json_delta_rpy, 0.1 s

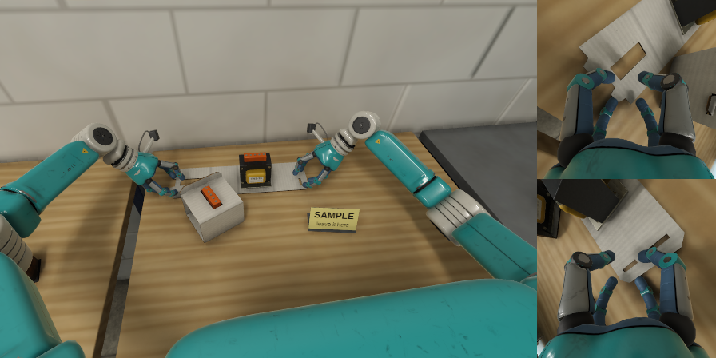R 566 -85 887, 2 61 -79, -3 -79 -61, 44, tips 0 -30 123, 30 0 123, 0 28 123, -29 0 123. L 585 280 887, 8 -61 -79, 10 -78 62, 45, tips 0 30 123, 30 0 123, 0 -28 123, -30 0 123. Camera 41 125 1461, 67 -14 -73, -16 -99 4

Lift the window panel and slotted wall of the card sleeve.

{"right": {"position": {"x": 0.0, "y": 1.1, "z": -0.1}, "grip": 0.37}, "left": {"position": {"x": 0.3, "y": -1.3, "z": -0.2}, "grip": 0.37}}
